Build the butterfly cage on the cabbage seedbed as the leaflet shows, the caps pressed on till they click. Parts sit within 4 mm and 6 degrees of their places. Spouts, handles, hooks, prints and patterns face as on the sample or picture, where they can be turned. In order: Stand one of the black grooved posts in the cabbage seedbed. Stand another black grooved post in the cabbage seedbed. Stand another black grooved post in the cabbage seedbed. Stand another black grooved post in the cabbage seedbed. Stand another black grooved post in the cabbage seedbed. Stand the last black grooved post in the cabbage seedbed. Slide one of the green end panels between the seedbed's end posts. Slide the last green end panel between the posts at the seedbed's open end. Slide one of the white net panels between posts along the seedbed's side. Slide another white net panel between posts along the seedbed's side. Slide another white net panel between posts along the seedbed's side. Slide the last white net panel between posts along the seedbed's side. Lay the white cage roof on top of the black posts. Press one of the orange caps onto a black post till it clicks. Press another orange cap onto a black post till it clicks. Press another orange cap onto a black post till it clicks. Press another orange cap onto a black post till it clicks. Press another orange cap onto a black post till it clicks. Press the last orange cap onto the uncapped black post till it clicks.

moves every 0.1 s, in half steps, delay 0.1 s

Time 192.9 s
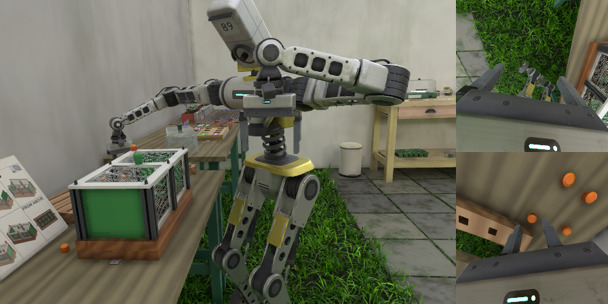C513 R373600607501600500422500438042e435518634 L523542426500600500407500537110e592507432

R500510497
R500522497
R501540499500502500500
R500550500
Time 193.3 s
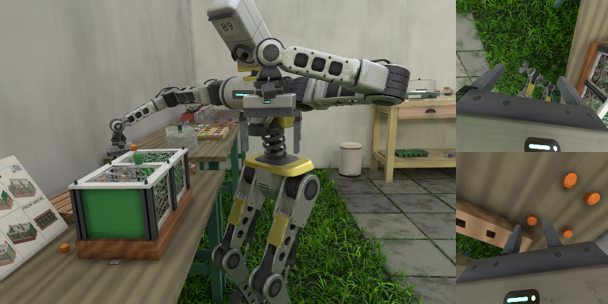C513 R373602607500600500422500438042e434519633 L523542426500600500407500537110e592507432

R500544500
R499530499e490504487
R500514500e497498494
Re497496497
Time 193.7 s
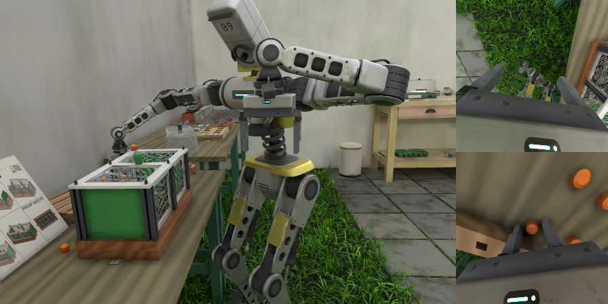C513 R373611607500600500421500439042e432521630 L523542426500600500407500537110e592507432

hold
R500500500499500501460
R500500500500500500460
R500500500500500500460
